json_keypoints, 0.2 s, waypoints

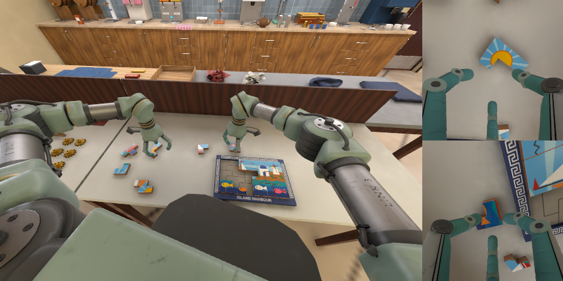R 572 66 44, 0 0 -100, -81 59 0, 43, tips 0 -29 146, 26 15 147, -25 15 147. L 422 407 53, 0 0 -100, 65 76 0, 72, tips 0 44 146, 38 -22 146, -38 -23 146. Base. Head 19 48. Camera 101 28 587, 63 21 -75, 32 -95 0
{"right": {"points": [571.8, 66.2, 164.1, 597.0, 47.6, 44.1, 546.1, 84.4, 44.1], "thumb": [0.0, -29.3, 146.2], "index": [25.7, 14.7, 146.7], "middle": [-25.3, 14.7, 146.6]}, "left": {"points": [422.2, 407.3, 173.4, 452.5, 441.7, 53.4, 392.3, 372.1, 53.5], "thumb": [0.0, 44.0, 146.4], "index": [37.7, -21.9, 146.3], "middle": [-38.2, -22.5, 146.2]}, "base": [0.0, 0.0, 0.000], "head": [0.328, 0.839]}

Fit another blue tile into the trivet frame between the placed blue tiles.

{"right": {"points": [572.0, 66.3, 164.3, 597.4, 47.6, 44.3, 546.3, 84.5, 44.4], "thumb": [0.0, -29.0, 146.2], "index": [25.0, 14.4, 146.7], "middle": [-25.5, 14.8, 146.6]}, "left": {"points": [415.7, 455.7, 166.6, 440.8, 493.9, 46.5, 390.8, 416.5, 46.7], "thumb": [0.0, 43.4, 146.4], "index": [37.8, -21.8, 146.2], "middle": [-38.7, -22.5, 146.1]}, "base": [-0.1, -0.1, 0.000]}
